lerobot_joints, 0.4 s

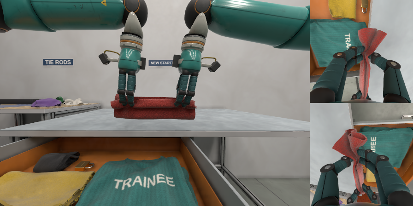R joints 111 59 -54 114 88 -96 -100, 500 -80 260, 21 13 -97, -98 1 -21, 4, tips 0 -23 144, 12 -3 144, -12 -2 145. L joints 127 54 -72 110 -89 99 84, 499 83 263, 22 12 -97, 98 0 22, 2, tips 0 20 144, 12 0 145, -12 1 145. Torso joints 330. Base. Head 0 3. Camera 180 0 275, 100 0 -5, 0 -100 0
{"right_j1.pos": 111.0, "right_j2.pos": 58.7, "right_j3.pos": -53.8, "right_j4.pos": 114.1, "right_j5.pos": 88.1, "right_j6.pos": -96.0, "right_j7.pos": -100.5, "right_grip.pos": 3, "right_thumb_x.pos": 0.0, "right_thumb_y.pos": -23.0, "right_thumb_z.pos": 144.2, "right_index_x.pos": 11.5, "right_index_y.pos": -2.6, "right_index_z.pos": 144.0, "right_middle_x.pos": -11.5, "right_middle_y.pos": -2.1, "right_middle_z.pos": 145.1, "left_j1.pos": 126.6, "left_j2.pos": 54.2, "left_j3.pos": -72.2, "left_j4.pos": 109.7, "left_j5.pos": -88.9, "left_j6.pos": 99.5, "left_j7.pos": 83.7, "left_grip.pos": 2, "left_thumb_x.pos": 0.0, "left_thumb_y.pos": 19.5, "left_thumb_z.pos": 144.3, "left_index_x.pos": 11.5, "left_index_y.pos": 0.5, "left_index_z.pos": 144.9, "left_middle_x.pos": -11.5, "left_middle_y.pos": 0.6, "left_middle_z.pos": 144.7, "t1.pos": 330.3, "forward.pos": 0.0, "left.pos": 0.0, "turn_left.pos": 0.0, "pan.pos": 0.1, "tilt.pos": 2.8}

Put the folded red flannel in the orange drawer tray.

{"right_j1.pos": 110.1, "right_j2.pos": 59.9, "right_j3.pos": -53.0, "right_j4.pos": 117.7, "right_j5.pos": 89.5, "right_j6.pos": -95.8, "right_j7.pos": -97.9, "right_grip.pos": 0, "right_thumb_x.pos": 0.0, "right_thumb_y.pos": 1.5, "right_thumb_z.pos": 133.7, "right_index_x.pos": 11.5, "right_index_y.pos": -17.1, "right_index_z.pos": 135.4, "right_middle_x.pos": -11.5, "right_middle_y.pos": -19.4, "right_middle_z.pos": 134.2, "left_j1.pos": 126.8, "left_j2.pos": 54.2, "left_j3.pos": -72.1, "left_j4.pos": 112.7, "left_j5.pos": -87.5, "left_j6.pos": 100.2, "left_j7.pos": 86.7, "left_grip.pos": 0, "left_thumb_x.pos": 0.0, "left_thumb_y.pos": -5.6, "left_thumb_z.pos": 132.2, "left_index_x.pos": 11.5, "left_index_y.pos": 17.7, "left_index_z.pos": 134.6, "left_middle_x.pos": -11.5, "left_middle_y.pos": 16.2, "left_middle_z.pos": 135.9, "t1.pos": 331.7, "forward.pos": 0.0, "left.pos": 0.2, "turn_left.pos": 0.0, "pan.pos": 0.1, "tilt.pos": 2.8}
